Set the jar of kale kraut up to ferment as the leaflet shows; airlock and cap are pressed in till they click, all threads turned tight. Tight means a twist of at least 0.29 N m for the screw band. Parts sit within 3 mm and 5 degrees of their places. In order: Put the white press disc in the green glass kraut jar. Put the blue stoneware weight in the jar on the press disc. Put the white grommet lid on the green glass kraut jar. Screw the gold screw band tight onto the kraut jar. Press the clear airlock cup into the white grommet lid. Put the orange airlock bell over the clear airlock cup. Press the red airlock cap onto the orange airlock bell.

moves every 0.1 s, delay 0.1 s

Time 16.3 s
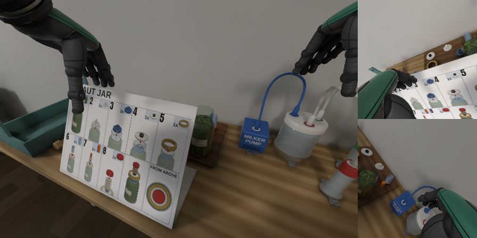C533 R561524316500600499503501600096t515488623i521606624m504606625r487607622l472604602e607493222 L456528314500600500496500400096t515512623i521394624m504394625r487393622l472396602e383516259 E502518

hold
R500497499 L500497499
R500490498e499491497 L500491498e502500504
R500483498501500500500e498481495 L500483498501500500500e504497506
R500476498e497472494 L500477498e505491504
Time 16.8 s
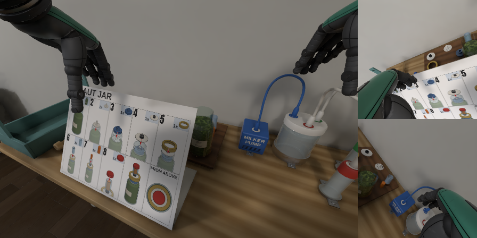C532 R561523317500600500503500600096t515488623i521606624m504606625r487607622l472604602e607492223 L456528315500600501496501400096t515512623i521394624m504394625r487393622l472396602e384519261 E502518

R500473497e496470495 L500474498e506487503
R500471498e495470495 L500472499e507485503
R500477500e496473496 L500477500e505485500
R500481501e497475497 L500481501e503485499
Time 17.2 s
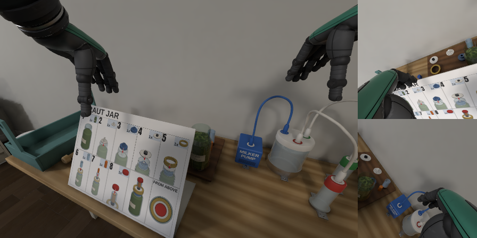C529 R561524323500600500503500600096t515488623i521606624m504606625r487607622l472604602e605493227 L457529321500600501496501400096t515512623i521394624m504394625r487393622l472396602e387525269 E502518

R500481501e497475497 L500481500e503484498
R500479500e497475497 L500479500e504484499
R500479500e497475497 L500480500e504484499
R500480500e498476498 L500481500e504485499
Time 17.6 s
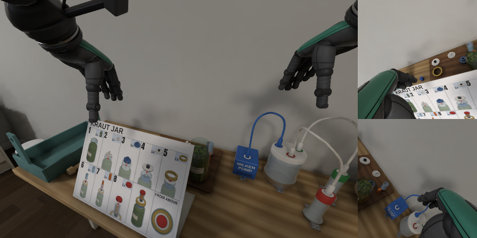C526 R561527328500600500503500600096t515488623i521606624m504606625r487607622l472604602e604493231 L457531326500600501496501400096t515512623i521394624m504394625r487393622l472396602e389529273 E502518

R500480501e498476498 L500480500e504485499
R500480501e497476498 L500480501e504484499
R500481501e497477499 L500482501e504486500
R500482501e498478499 L499482501e505488501
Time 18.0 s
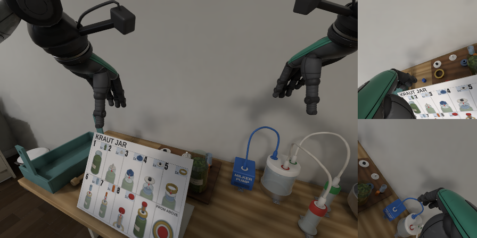C524 R561529333500600500503500600096t515488623i521606624m504606625r487607622l472604602e603494234 L457534330500600501496501400096t515512623i521394624m504394625r487393622l472396602e391533277 E502518

R500483501500500500500e499478500 L500484501499500500500e506489501
R500488501e500480500 L500488501e505491500
Le505499502
R500500501 L500500500
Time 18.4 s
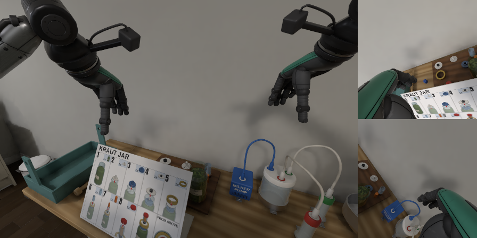C523 R561533337500600500503500600096t515488623i521606624m504606625r487607622l472604602e602495238 L457538334500600500496500400096t515512623i521394624m504394625r487393622l472396602e393540281 E502518

R500501501
hold
R500498499500500500500
hold
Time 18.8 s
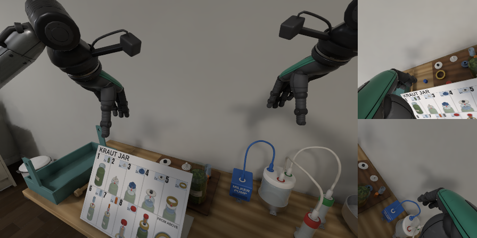C523 R561534337500600499503501600096t515488623i521606624m504606625r487607622l472604602e602495238 L457538334500600500496500400096t515512623i521394624m504394625r487393622l472396602e393540281 E502518

B500502497
B502506488
B503511477
B505515467
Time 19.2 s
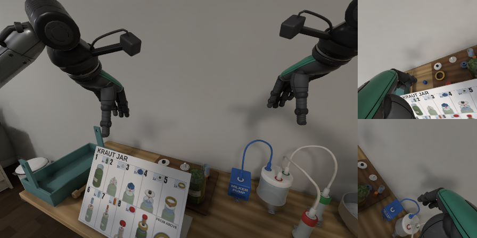C523 R561533336499600500503500600096t515488623i521606624m504606625r487607622l472604602e602495239 L457538334500600501496501400096t515512623i521394624m504394625r487393622l472396602e392540280 E502518

L498500501 B507520457
B509525447
B509529438
B511531432
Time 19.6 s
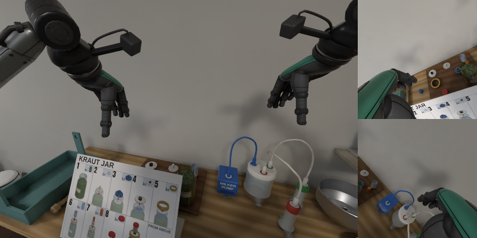C523 R562533336500600499503501600096t515488623i521606624m504606625r487607622l472604602e602495238 L457538334500600500496500400096t515512623i521394624m504394625r487393622l472396602e393540281 E502518

R499499500 B512534426
B513536422
B514538419
B515538418
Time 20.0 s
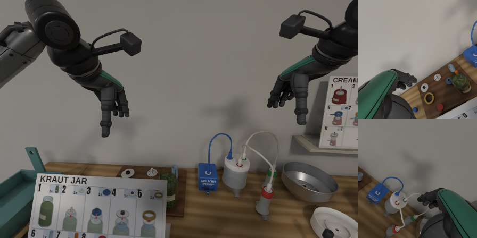C523 R561533337500600500503500600096t515488623i521606624m504606625r487607622l472604602e602495238 L457538334500600500496500400096t515512623i521394624m504394625r487393622l472396602e393540281 E502518

B514538418
B513537420
B512535424
B512533429
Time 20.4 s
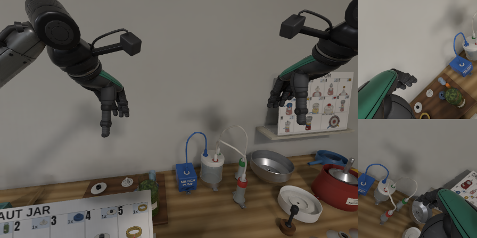C523 R562533337500600499503501600096t515488623i521606624m504606625r487607622l472604602e603495238 L457538334500600500496500400096t515512623i521394624m504394625r487393622l472396602e393540281 E502518

B511530435
B509527443
B507522452
B506518462
